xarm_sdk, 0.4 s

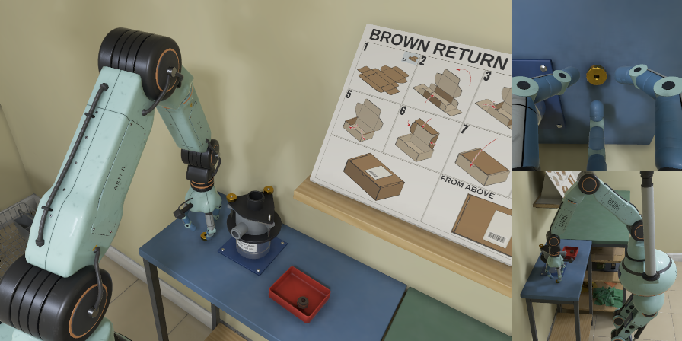R 425 120 42, 0 -1 -100, 48 88 -1, 44, tips 0 -29 147, 26 15 146, -26 15 146. Base. Camera -158 -442 834, 66 46 -59, 59 -81 4
arm.set_servo_cartesian([424.9, 119.6, 41.7, -179.5, 0.0, 151.3])
arm.set_gripper_position(262)
arm.move_thumb(0.0, -29.5, 146.7)
arm.move_index(26.2, 15.0, 146.1)
arm.move_middle(-25.9, 15.0, 146.1)
base.move(0.0, 0.0, 0.0)

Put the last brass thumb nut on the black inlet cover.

arm.set_servo_cartesian([425.3, 119.3, 16.1, -179.7, -0.2, 151.0])
arm.set_gripper_position(263)
arm.move_thumb(0.0, -29.1, 146.4)
arm.move_index(26.3, 15.0, 146.1)
arm.move_middle(-26.0, 14.9, 146.1)
base.move(-0.1, -0.1, 0.0)
